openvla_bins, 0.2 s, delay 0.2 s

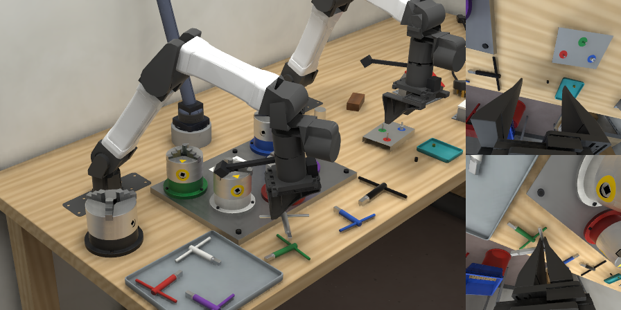R 80 115 1530, 13 81 57, -10 -56 82, 5. L 383 -94 1812, -2 90 43, 69 -30 65, 75. Camera 920, 0 -87 -49

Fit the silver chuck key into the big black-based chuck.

109 131 122 134 164 157 0 128 128 128 128 128 128 255
